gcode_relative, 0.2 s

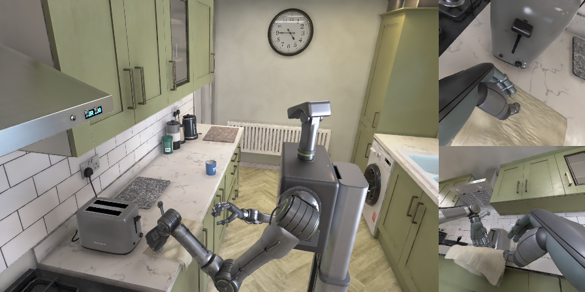R 431 -174 931, 66 72 -21, 37 -7 93, 30, tips 18 32 148, 25 80 149, 5 80 149, -15 80 145, -33 82 130. L 651 47 951, 0 -74 -67, -74 -45 49, 25, tips 18 -35 148, 25 -77 149, 5 -77 149, -15 -77 145, -33 -80 130. Camera 172 999 1828, 20 -91 -37, -97 -22 2

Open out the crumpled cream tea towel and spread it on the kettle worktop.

T1 G91 G1 X0.0 Y0.0 Z0.0 A0.0 B0.0 C0.0 S30.2
T2 G91 G1 X0.0 Y0.0 Z0.0 A0.0 B0.0 C0.0 S24.6
